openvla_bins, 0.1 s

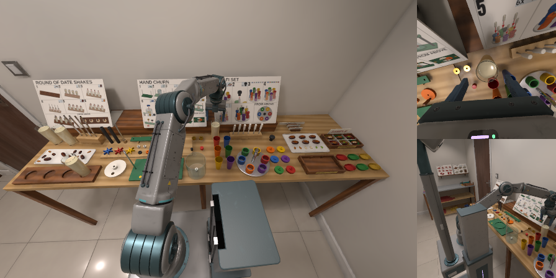R 41 -124 876, 0 69 72, 99 10 -9, 84. Base. Head -95 47. Camera 736, 0 -69 -73

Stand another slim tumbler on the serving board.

129 128 128 128 128 128 195 128 128 128 128 128
